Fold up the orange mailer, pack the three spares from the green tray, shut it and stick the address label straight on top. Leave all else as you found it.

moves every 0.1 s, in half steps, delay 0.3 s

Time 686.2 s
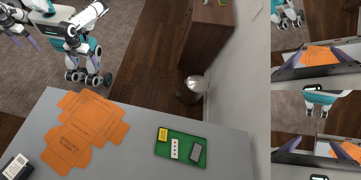C560 R322666430500600500596500474128e268613480 L420672395500600500596500474128e446621463

hold
B500500502
B500500508
B500500516
B500500523
L502500502 B500500531
R502500500 B500500538
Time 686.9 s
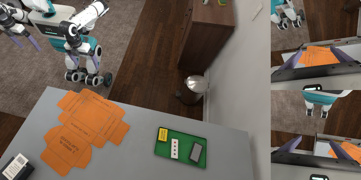C560 R323666430500600500597500475128e268613479 L422672396500600500597500475128e446621464

B500500545
B500500551
B500500558
B500500563
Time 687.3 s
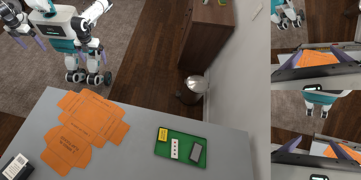C560 R333666428500600500599500485128e272613473 L434672405500600500599500485128e451621474

L502500502 B500500568
B500500572
B500500575
B500500578
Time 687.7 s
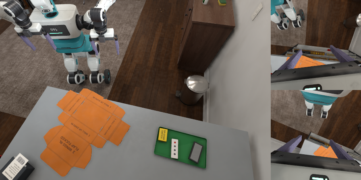C560 R350666428500600500600500503128e282613461 L454672423500600500600500503128e458621493

B500500581
B500500582
B500500582
B500500582
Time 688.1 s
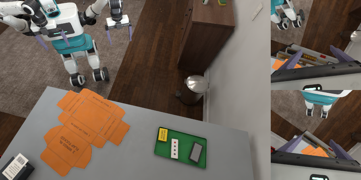C560 R371666432500600500597500526128e297613449 L474672451500600500596500526128e461621520

B500500582
B500500581
B500500578
B500500575
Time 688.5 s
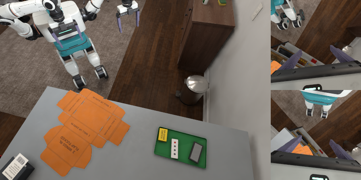C560 R390666440500600500588500547128e317613439 L486672482500600500588500547128e458621549

R500500500 B500500571
B500500567
B500500562
B500500557
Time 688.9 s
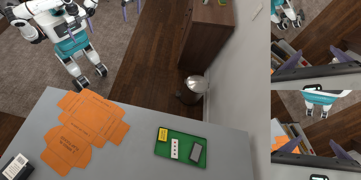C560 R408666454500600500575500566128e337613435 L491672517500600500575500567128e448621576

L500500498 B500500551
B500500544
B500500537
B500500530
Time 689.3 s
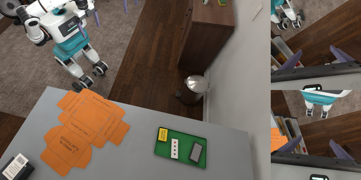C560 R421666469500600500559500581128e354613435 L489672548500600500559500581128e435621595

B500500523
R500500498 L500500498 B500500515
L502500498 B500500507
R500500498 B503500501
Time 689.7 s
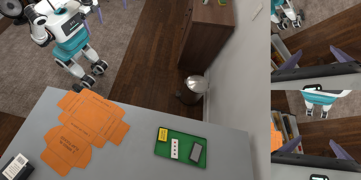C560 R426666478500600500550500587128e364613437 L485672563500600500550500587128e426621605

B509500499
B517500500
B525500500
B533500500
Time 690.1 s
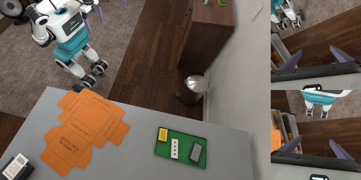C560 R427666478500600500548500588128e366613437 L485672565500600500548500588128e424621607

B540500500
B547500500
B553500500
B558500500
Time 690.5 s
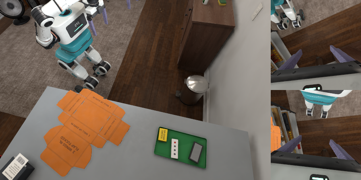C560 R438666473500600500548500587128e375613432 L496672559500600500548500588128e433621602

B562500500
B565500500
B568500500
B569500500
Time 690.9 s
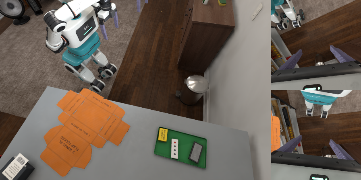C560 R459666461500600500548500587128e395613421 L517672548500600500548500588128e453621591

B570500500
B570500500
B569500500
B567500500
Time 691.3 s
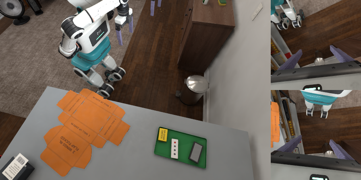C560 R485666446500600500548500587128e420613407 L543672533500600500548500588128e479621576

B564500500
B560500500
B555500500
B550500500
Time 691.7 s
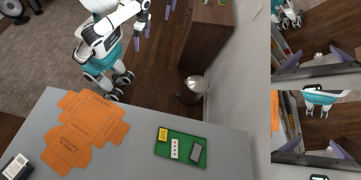C560 R511666432500600500548500587128e447613392 L569672519500600500548500588128e505621562

B543500500
B537500500
B529500500
B522500500
